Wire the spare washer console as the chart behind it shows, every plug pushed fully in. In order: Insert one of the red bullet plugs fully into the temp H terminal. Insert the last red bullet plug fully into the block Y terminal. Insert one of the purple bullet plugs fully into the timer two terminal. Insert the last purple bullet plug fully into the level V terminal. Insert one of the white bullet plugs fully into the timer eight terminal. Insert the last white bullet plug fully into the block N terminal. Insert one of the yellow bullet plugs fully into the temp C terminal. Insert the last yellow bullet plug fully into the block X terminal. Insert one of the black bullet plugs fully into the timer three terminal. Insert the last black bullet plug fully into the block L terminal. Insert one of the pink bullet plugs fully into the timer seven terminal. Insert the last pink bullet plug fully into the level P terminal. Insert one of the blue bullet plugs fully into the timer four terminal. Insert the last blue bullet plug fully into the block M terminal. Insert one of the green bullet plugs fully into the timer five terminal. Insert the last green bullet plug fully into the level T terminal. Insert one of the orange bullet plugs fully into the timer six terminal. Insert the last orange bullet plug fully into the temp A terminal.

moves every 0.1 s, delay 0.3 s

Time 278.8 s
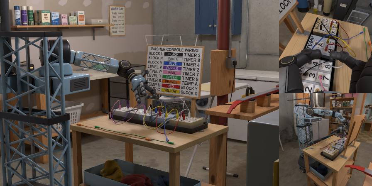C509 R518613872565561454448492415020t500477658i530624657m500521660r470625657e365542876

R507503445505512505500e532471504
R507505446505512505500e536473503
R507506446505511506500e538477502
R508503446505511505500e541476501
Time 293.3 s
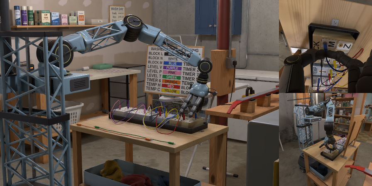C509 R577629841483598512443500418000t500489658i530625657m500510661r470624657e486509837

R500509500i500492506r500492506
R499511500i500492506r500492506
R499512500t500522484i500492506r500492506
R499513500i500492505r500492505
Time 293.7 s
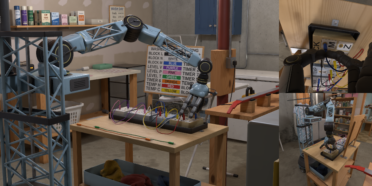C509 R578629841483598512443500418000t500489658i530619662m500511660r470618663e486509837

R499514499i500492505r500492505
R499516499i500493504m500466473r500492505
R498516499i500492504r500492504
R498516499
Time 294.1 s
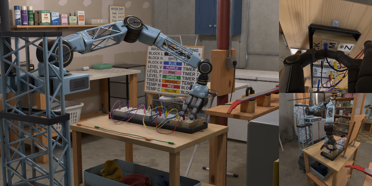C509 R578630841483598512443500418000t500489658i530609669m500511660r470608670e487510837

Ri500494503r500496502
Ri500494503r500495502
hold
R498514499
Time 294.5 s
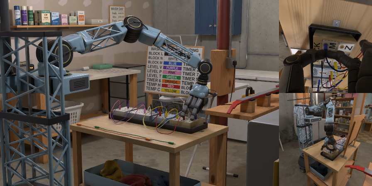C509 R578630841484598512443500418000t500489657i530601673m500511660r470600674e487510837

R498510499
R498506498t500521485i500501499m500467475r500501500
R498503498t500511492i500511494m500480486r500511494
R498501499t500496498i500520489m500499496r500517491
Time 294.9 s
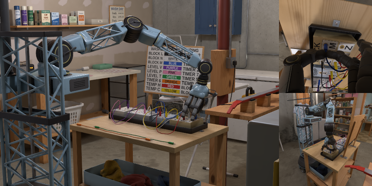C509 R578630841484598512443500418000t500489658i530596676m500511660r470595676e487511837

R498499499t500489500i500521487m500510500r500522487
R500496498t500488500i500516489m500512500r500519487
R505492496t500488502i500511491m500512502r500513489
R510488491t500495501i500508493m500505501r500508493
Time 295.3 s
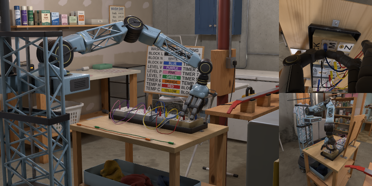C509 R578630841483598512443500418000t500487657i530610669m500510659r470607670e486510837

R513482485m500501500
R509474478t500501500m500499500
R498467471
R484467464499500499500
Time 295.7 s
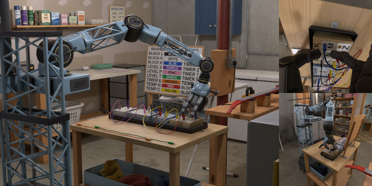C509 R579628839483598512443500418022t500476658i530622659m500522660r470622659e487509836

R472472460497501497500
R466481459494501495500
R463490459491502492500
R462498458489502491500
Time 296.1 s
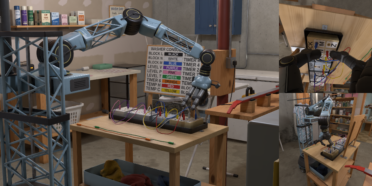C509 R578615826484598511442500418020t500477658i530624657m500521660r470625657e486499833

R461503457488503490500
R461505456488503490500
R462507457488502490500
R462508457488502490500
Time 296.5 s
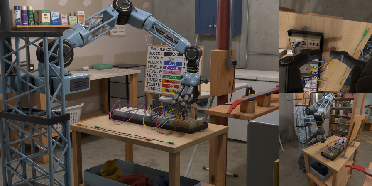C509 R564611809495600501440498420020t500477658i530624657m500521660r470625657e473486839

R462511457488503490500
R464517458488503490500
R466526462488503490500
R470533467487503490500e490518516
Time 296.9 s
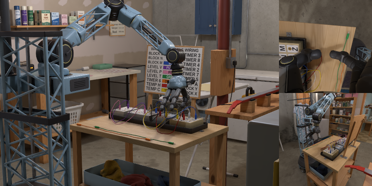C509 R551614794508599488437496422020t500477658i530624657m500521660r470625657e461480846

R474538472487503490500e497523514
R480539477489502490500e503524511
R484535483491502491500e505525510
R488528487493502494500e499531516
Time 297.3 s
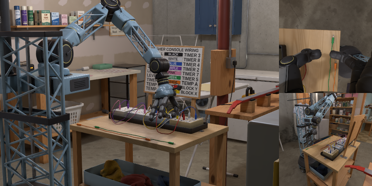C509 R536624777521593471433493426020t500477658i530624657m500521660r470625657e455481850

R492518493495501497500e494530517
R495511496498500499500e493524514
hold
R500501498
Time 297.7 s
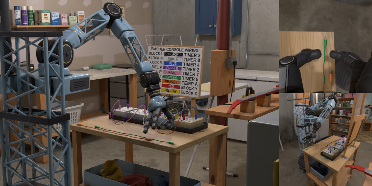C509 R531637770530587460430492429020t500477658i530624657m500521660r470625657e456491855

hold
hold
R503505497497499497500
R507509494493497494500
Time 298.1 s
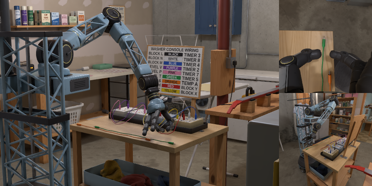C509 R530639770530586460430491429020t500477658i530624657m500521660r470625657e454497858

R508512494490496491500e469562533
R508510495488495490500e462568532
R507510495488495489500e459570528
R506511496488495489500e455575524
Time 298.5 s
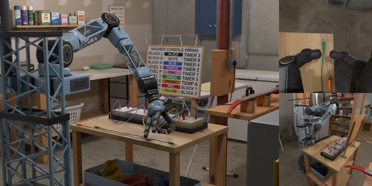C509 R532641768535582456432490428020t500477658i530624657m500521660r470625657e452504862

R506512497488495488500
R505514497489495489500e456576511
R504515497490496491500e465564504
R502515497e479543500
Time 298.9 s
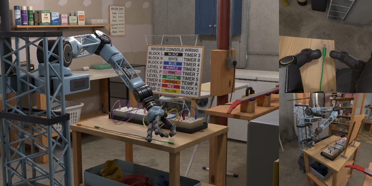C509 R535645766549569446435488425020t500477658i530624657m500521660r470625657e438530873

R501514499t500501500m500498500e488528499
R500509500t500505500m500495500e496513499
R500506500e498506500
R499504500m500495500e500503499
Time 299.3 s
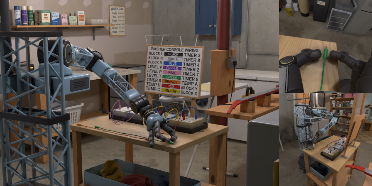C509 R536651764557557441437486424020t500477658i530624657m500521660r470625657e424555876

R499504499499500500500t500504500m500495500e501502499
Rt500504500m500495500e501500500
Rt500504500m500495500
Rt500504500m500495500
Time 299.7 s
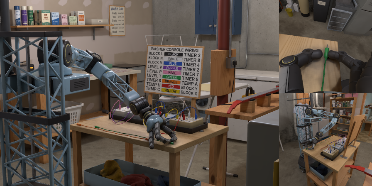C509 R537652765558557442436487424012t500480658i530624657m500516660r470625657e423558876

Rt500505500m500499500
Rt500504497i500499501m500494496r500499501
Rt500511492i500495505m500481487r500493506
Rt500518487i500493506m500470476
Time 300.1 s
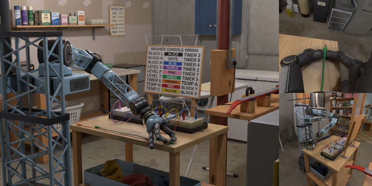C509 R536652765558557442436487424005t500483658i530624657m500511661r470625657e423558876

Rt500521486i500493506m500467473r500493506
R500502499t500522486i500492506m500466473r500492506
R500500499t500522485i500492506r500492506
R499495499i500492506r500492506
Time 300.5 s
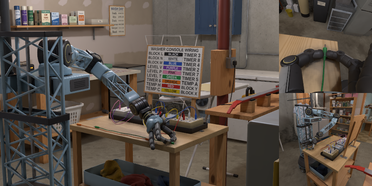C509 R537652765558557442436487424004t500484658i530620661m500511660r470619661e423558876

R499488500i500492505m500466472r500492505
R499479501t500519487i500492505m500469476r500492505
R498474501t500516490i500492505m500473481r500492505
R499474501t500513492i500492505m500478485r500492505
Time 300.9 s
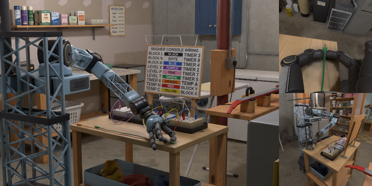C509 R536651765558557441436486424004t500484658i530611668m500511661r470611668e423557876

R499479501t500510494i500492504m500482488r500492504
R499487500500500500500i500496502r500496502
R500495500
Ri500499500r500499500
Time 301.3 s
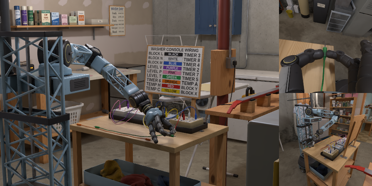C509 R536641765558557441437486424004t500484658i530601674m500511661r470601674e422549877

hold
hold
Ri500498501r500498500
R499499501
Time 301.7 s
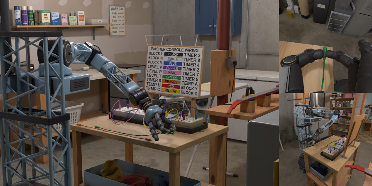C509 R536639765558557441437486424004t500484658i530598675m500511661r470598675e422546877

R498495504
R497489509
R495482514502500503500
R494478517504500505500e507442498
R494478516505500506500t500512493m500479486e509438495
R495482514504500505500t500513492i500499500m500477484r500500501e510445492
